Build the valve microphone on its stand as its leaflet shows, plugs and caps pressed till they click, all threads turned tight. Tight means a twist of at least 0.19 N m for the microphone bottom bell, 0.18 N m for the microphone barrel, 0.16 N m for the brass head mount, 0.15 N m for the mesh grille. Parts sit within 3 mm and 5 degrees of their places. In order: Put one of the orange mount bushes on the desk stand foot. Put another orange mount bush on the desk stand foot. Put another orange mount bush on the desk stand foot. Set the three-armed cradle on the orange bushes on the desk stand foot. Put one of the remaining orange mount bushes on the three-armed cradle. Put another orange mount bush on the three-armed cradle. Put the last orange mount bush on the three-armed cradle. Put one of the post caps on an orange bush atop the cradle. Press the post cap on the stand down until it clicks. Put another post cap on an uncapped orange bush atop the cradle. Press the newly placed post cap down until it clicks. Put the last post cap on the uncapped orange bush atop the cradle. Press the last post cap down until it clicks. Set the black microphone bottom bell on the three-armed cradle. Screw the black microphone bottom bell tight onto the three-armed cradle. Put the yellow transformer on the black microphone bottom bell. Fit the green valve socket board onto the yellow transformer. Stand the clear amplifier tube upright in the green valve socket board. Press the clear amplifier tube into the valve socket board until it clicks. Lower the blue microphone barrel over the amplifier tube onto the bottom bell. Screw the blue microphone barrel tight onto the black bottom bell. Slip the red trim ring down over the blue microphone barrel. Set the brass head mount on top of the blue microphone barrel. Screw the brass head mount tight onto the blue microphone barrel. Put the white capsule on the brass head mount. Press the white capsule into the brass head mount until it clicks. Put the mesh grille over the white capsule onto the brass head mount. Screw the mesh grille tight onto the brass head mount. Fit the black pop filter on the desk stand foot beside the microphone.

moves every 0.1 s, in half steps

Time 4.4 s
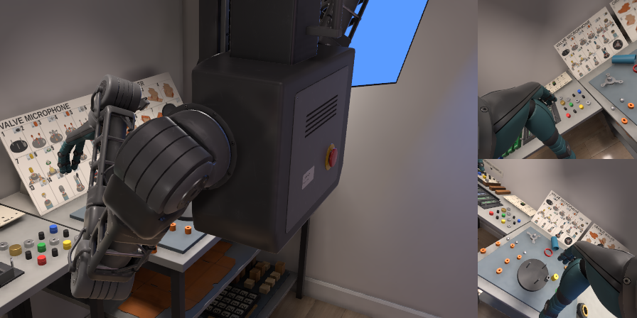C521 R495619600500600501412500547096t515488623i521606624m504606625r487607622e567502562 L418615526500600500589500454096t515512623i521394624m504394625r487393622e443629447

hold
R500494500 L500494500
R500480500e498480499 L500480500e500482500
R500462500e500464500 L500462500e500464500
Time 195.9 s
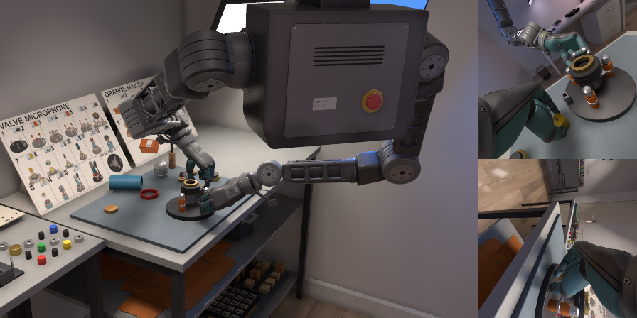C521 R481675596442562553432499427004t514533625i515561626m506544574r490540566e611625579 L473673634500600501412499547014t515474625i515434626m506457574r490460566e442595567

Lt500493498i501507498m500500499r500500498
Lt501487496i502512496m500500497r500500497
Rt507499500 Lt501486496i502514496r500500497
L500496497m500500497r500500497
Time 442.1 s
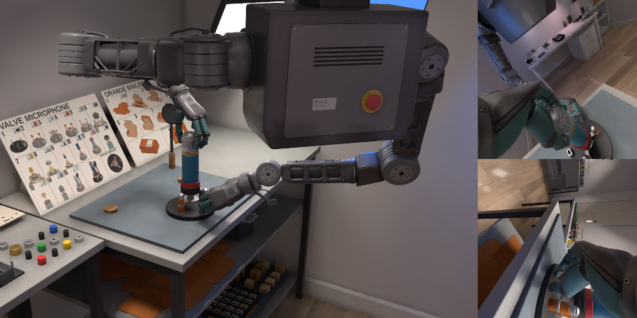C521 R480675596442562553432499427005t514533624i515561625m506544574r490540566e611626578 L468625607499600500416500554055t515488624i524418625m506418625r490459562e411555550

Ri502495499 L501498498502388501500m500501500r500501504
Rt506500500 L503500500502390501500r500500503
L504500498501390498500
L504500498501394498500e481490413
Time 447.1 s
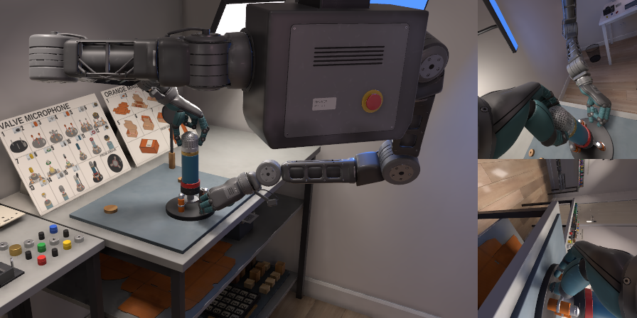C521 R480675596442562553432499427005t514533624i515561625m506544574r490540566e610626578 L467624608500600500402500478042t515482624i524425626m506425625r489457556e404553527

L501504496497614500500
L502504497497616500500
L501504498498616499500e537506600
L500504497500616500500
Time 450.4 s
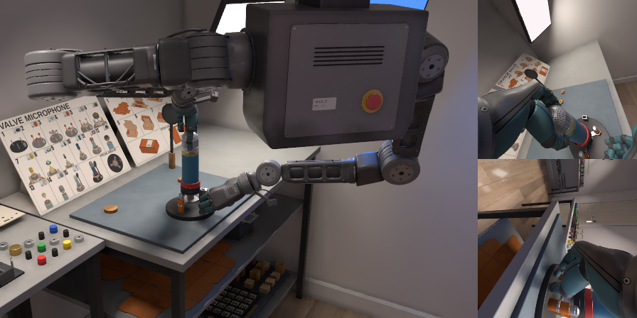C521 R480675596442562553432499427004t514533624i515561625m506544574r490540566e610626578 L468625607500600499514499401055t515488624i524419625m506419625r490460566e404562522

L502500501502390501500
Ri502495499 L502500501500410503500e528532594
L501500498499450502500
hold
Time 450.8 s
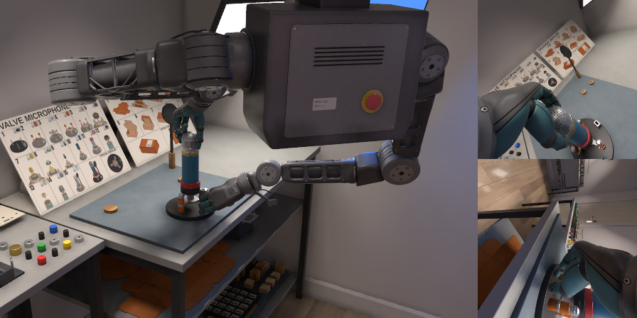C521 R480675596442562553432499427004t514533624i515561626m506544574r490540566e610626578 L468624608500600501568500426055t515488624i524419625m506419625r490460566e409568538

L500502497
L502502501499500502500
hold
hold
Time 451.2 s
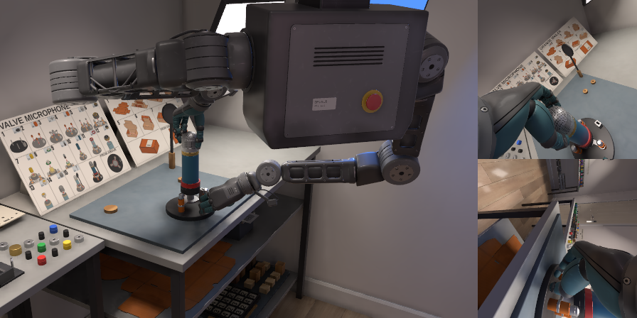C521 R480675596442562553432499427004t514533624i515561626m506544574r490540566e610626578 L468625608499600500569500427055t515488624i524419625m506419625r490460566e409568539

Lt500495500i500505500m500505500
hold
Lt500495500i500505500m500505500
L501500498t500496500i500505500m500505500
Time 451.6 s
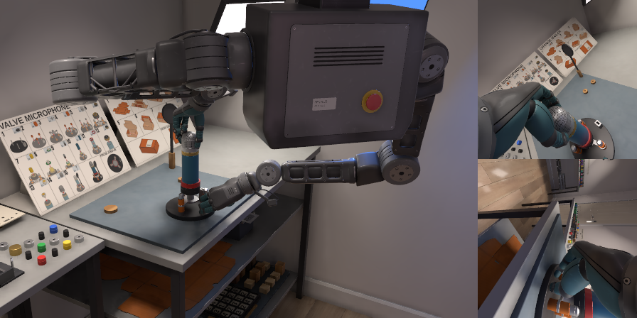C521 R480675596442562553432499427004t514533624i515561626m506544574r490540566e610626578 L468625608499600500569500427045t515484624i524424625m506424626r490460566e409568539

Lt500501500i500505500m501500500
Lt501493499i499503499m500503499r500500499
Lt501484498i499505499m500506498r500500497
Lt502477495i499509498m499510497
L501502498500518500500t502479496i499510498r500500497
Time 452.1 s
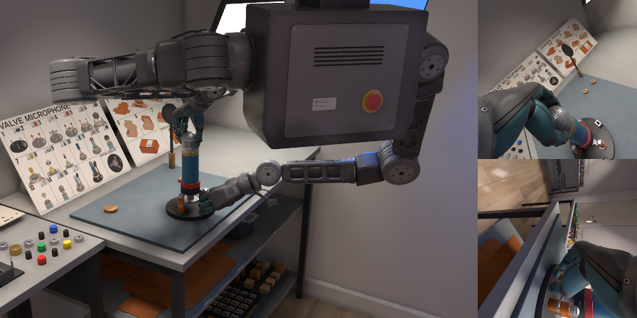C521 R480675596442562553432499427004t514533624i515561626m506544574r490540566e610626578 L468625608499600500568500427043t515482624i524424625m506425625r490460563e409568539

L501502498498558499500t502478495i499512498m500512497r500500497
Rt506501499 L501502498498592499500
L501502498500608497500r500500497
L502502497500606497500
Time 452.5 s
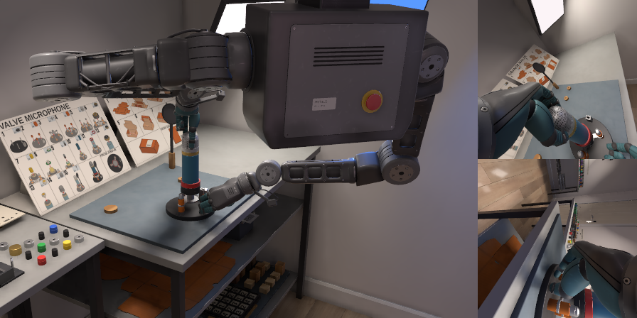C521 R480675596442562553432499427005t514532624i516560625m506544574r490540566e610626578 L468625608499600499512499401042t515482624i524425625m506425625r490460560e404563524

L502502497500596497500m500511497r500499497e487458439
L502502497500586497500
L501502498500580497500
Rt507503500 L501502498500576497500t501479495r500499499
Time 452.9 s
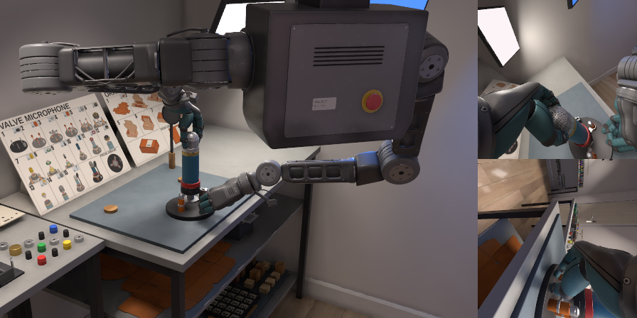C521 R480675596442562553432498427005t514532624i516560625m506544574r490540566e610625579 L468625607499600499454499411042t515482624i524425625m506425625r490459557e403557516

L501502498501576498500
L501502498501576498500
L501502498500578500500r500499499
L501502498498580499500
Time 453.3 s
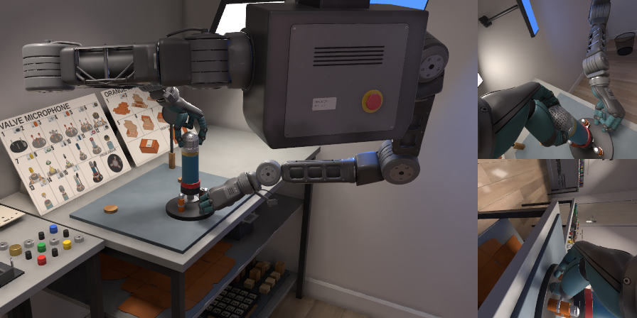C521 R480675596442562553432499427005t514533624i515561625m506544574r490540566e610625579 L467625608499600500415500447042t515482624i524425625m506425625r490457556e403557520

Rt507503500 L502502497498592499500
L502502497498602499500e515512579
L501502498500608500500
L501502498500608500500
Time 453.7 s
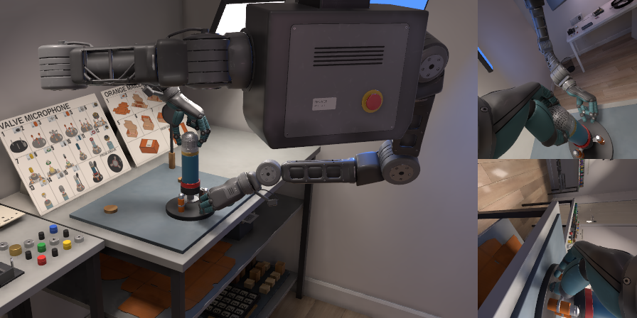C521 R480675596442562553432499427004t514533624i515561626m506544574r490540566e610626578 L467625608500600500401500515042t518482624i524425625m506426625r490457556e406559534

L502502497500610500500t498479496e532508592
L502502497500600500500t495479496m500510498
Ri502495498 L500502497500564500500
Lt490478495
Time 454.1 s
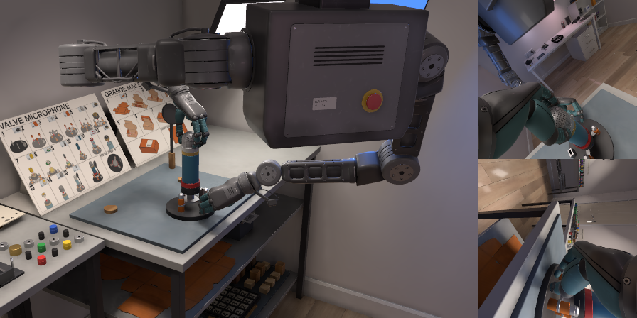C521 R480675596442562553432499427004t514533624i515561625m506544574r490540566e610625578 L468625607500600500424500565040t522481624i524426625m505426625r490457556e411561549

L501502498499506502500
Lt489480495m502511497
hold
Rt507501500i502494499 Lt491481496i499509499m501510497
Lt494491499i500504500m501505499
Lt500501500i500499500m499500500
Ri502494499 Lt500502500i500498500m500498500
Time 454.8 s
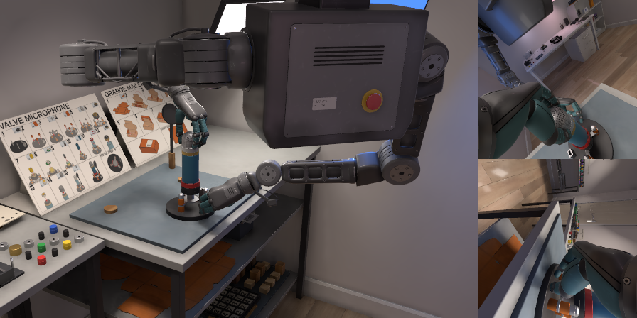C521 R480675596443562553432499427004t514533624i515561625m506544574r490540566e610626578 L468625607500600500424500565042t522482625i524426626m505425626r490457556e412561549

L500500500t500504500i500496500m500496500
L500498500t497508500i500491500m501491500r500501503
Lt495507500r500502506
Lt495504500m501496500r500503506
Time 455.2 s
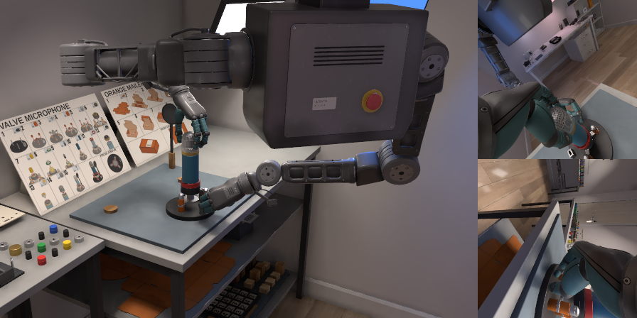C521 R480675596442562553432499427004t514533624i515561626m506544574r490540566e610625578 L467624607499600500425500566057t519489625i524418626m505417626r490458559e412561550

Lt496501500i500499500r500501506
Lr500500504
L503500500500486500500t499499500r500500503
L503500500500466500500
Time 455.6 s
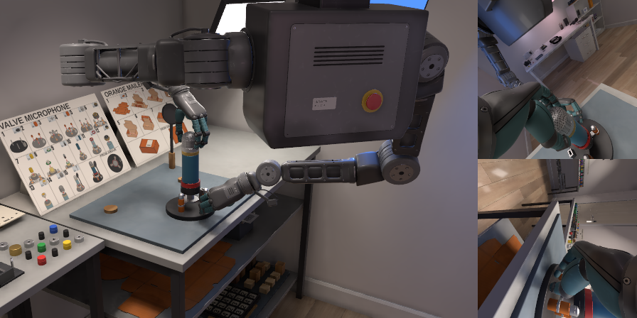C521 R480675596442562553432499427004t514533624i515561626m506544574r490540566e610625578 L468624608499600500423500564059t516490625i524417625m506416626r490460565e411561549

L503502500500450500500
L503502500500446500500e481496457
L503502500500460500500
L501500498501480498500
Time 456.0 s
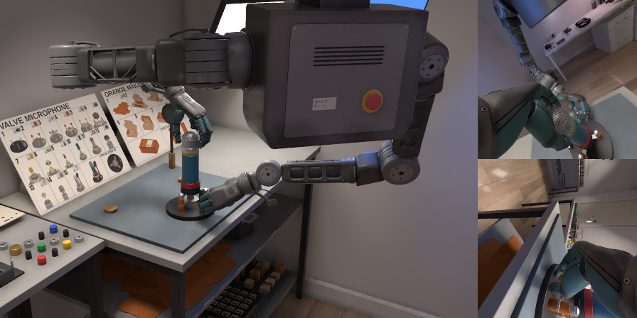C521 R480675596442562553432499427004t514533624i515561626m506544574r490540566e610626578 L468624608499600500406499535059t516490625i524417626m506416626r490460566e408560542

L503502500
hold
Li499501500m500502500
Lt499495500i499505500m500505500
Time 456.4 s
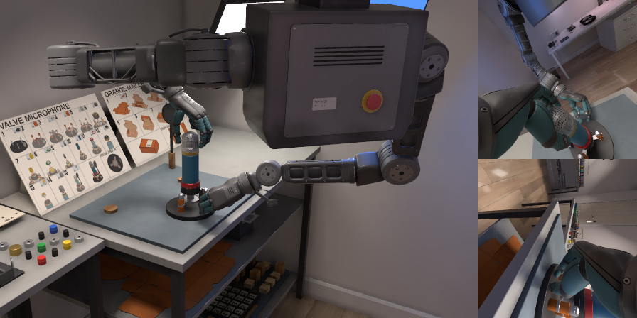C521 R480675596442562553432499427004t514533624i515561626m506544574r490540566e610626578 L468625608500600500405500533058t516490625i524417626m506417626r490460566e408560541

Li500505500m500505500
Li500505500m501505500
Lt500496500i500505500m501506500
Lt500496500i500505500m500506500
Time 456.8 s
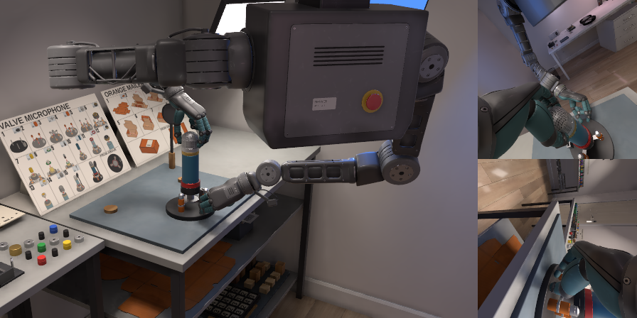C521 R480675596442562553432499427004t514533624i515561626m506544574r490540566e610626578 L468625608500600500406500533047t515485625i524423626m507424626r490460566e408560541

Ri502495498 Lt500501500i500505500m500506500
Lt500496499i500502499m500503499
Lt501486498i499505499m500505498r500499498
Lt502477496i499508499m499508497r500500497
Lt502478495i499510498m499510496r500500497
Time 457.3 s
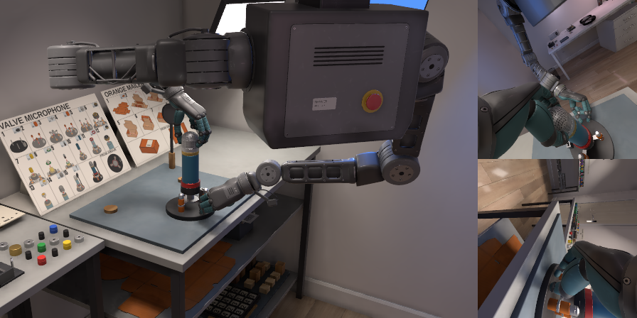C521 R480675596443562553432499427004t514533624i515561625m506544574r490540566e610626578 L468625608500600500406500533043t515483624i524425625m506426626r490459564e408560541

Ri502494499 L501500498500518500500t502478495i499512497m500512496r500500497
L501500498500546500500r500500497
Rt506501499 L501500498500568500500t501478495i499512498m500512497r500500497e524500556
Ri502494499 L501500498500574500500t496478495m500511497r500499497
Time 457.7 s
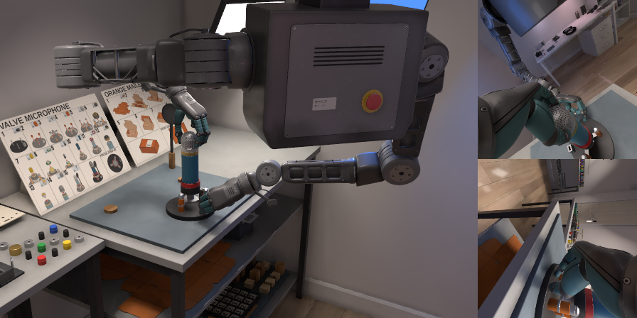C521 R480675596443562553432499427004t514533624i515561625m506544574r490540566e610626578 L468625608500600501417500556041t523483624i523426625m505428625r490460560e410561547

L500500497497558500500t491478495r500499497
Ri502494499 L503500500499530502500t489478495
Rt506502500 L502500501
Lt485479495r500499499
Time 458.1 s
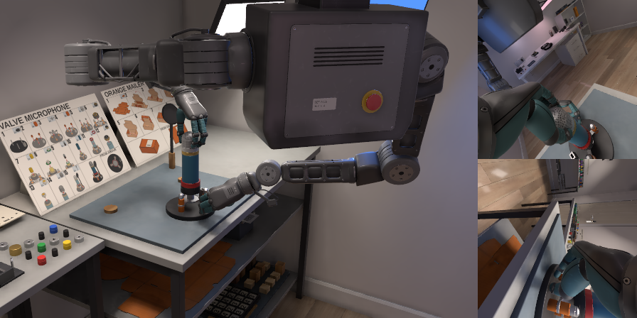C521 R480675596442562553432498427005t514532624i516560625m506544574r490540566e610626579 L468625607499600500434500575040t524482624i524427625m504427625r490459557e413561553

Lt488480495i499510498
Ri502495499 Lt492490499i500505500m501505499
L502500501500502500500t500501500i500499500m500500501r500501501
Lt500503500i500498500m500498500
Rt507503500 L503498500t500504500i500496500m500496500
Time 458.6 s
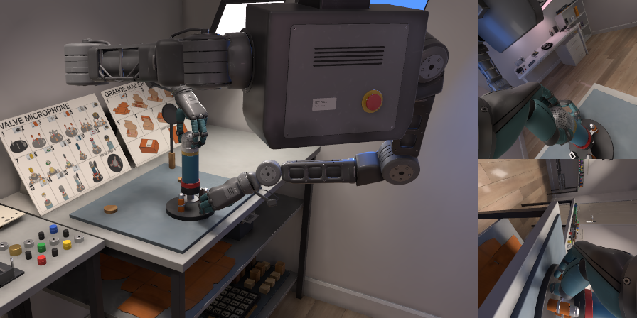C521 R480675596442562553432499427005t514532624i516560626m506544574r490540566e610626579 L468625608500600500434500575045t525484624i524424626m504425626r490459557e413561553

Ri502496498 L501498498t496508500i500492500m501491499r500501502
L501498498500502500500t494506500i500492499m501491499r500501505
Lt493503500i500495500m501495500r500501506
Ri502495499 Lt495500500i500499500m501499500r500500505
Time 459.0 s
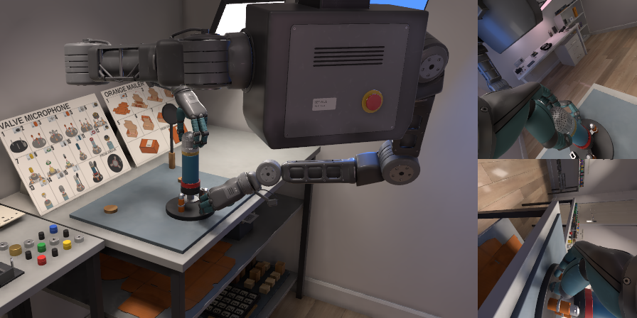C521 R480675596443562553432499427004t514534624i515562625m506544574r490540566e610626578 L468624608499600500435500576059t518490624i524416625m505416625r490460563e413561553

Ri502494499 Lt497500500r500500503
R515512493 L501488498t498500500r500500502
R522490486 L501466498
R529464484493506490500 L502438497t499500500r500500501e493470495
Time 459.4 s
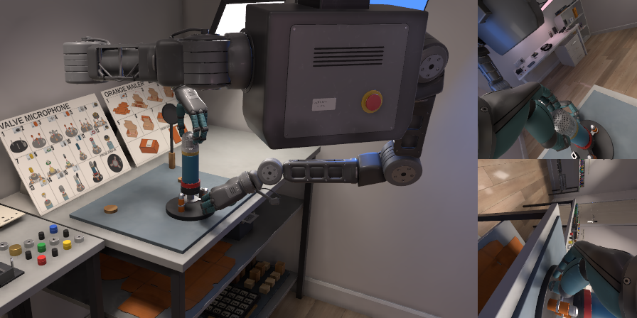C521 R483673594444564553431500427001t519535624i517557624m506544574r490540566e612626577 L468620607499600500435500576059t516490624i524417625m506416625r490460565e413560553

R530438492486518485500t504500501i500499500 L501418491
R526432516480526480500t497499501i499504501 L488418472
R529440535478528479500t494498500i498504501e490504476 L478440442
R532452548477528481500i499503501 L477464429
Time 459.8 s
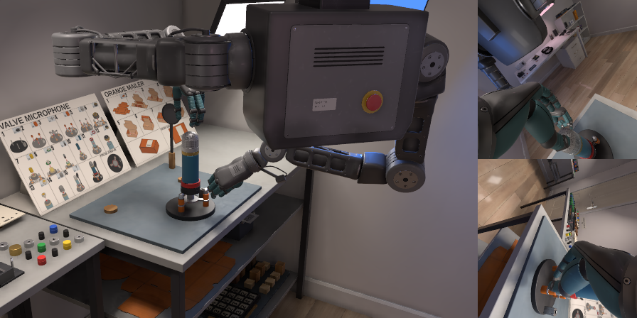C521 R490661598462578551420500440003t517534625i516560625m506544574r490540566e613628571 L465605600499600500435499576059t515490624i524417625m506416625r490460566e409554546

R530456554476528483500 L481478440
R530458558474528484500 L488488465
R532456562476528485500
R531458559475528487500
